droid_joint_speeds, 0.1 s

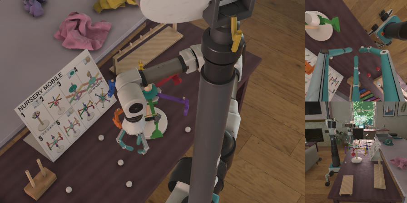R joints 90 77 -99 127 -96 83 129, 341 -281 196, 0 -1 -100, -21 98 -1, 24, tips 0 -21 197, 15 9 197, -15 8 197. Torso joints 395. Base. Camera -153 409 1574, 32 -52 -79, -86 -51 -1

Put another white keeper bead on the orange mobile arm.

[-0.04, -0.58, -0.52, -0.12, -0.35, -0.46, 0.47, 0.76, 0.000, 0.000, 0.000, 0.000, 0.000, 0.000, 0.000, 0.000, 0.000, -0.003, 0.000, 0.000, 0.00]
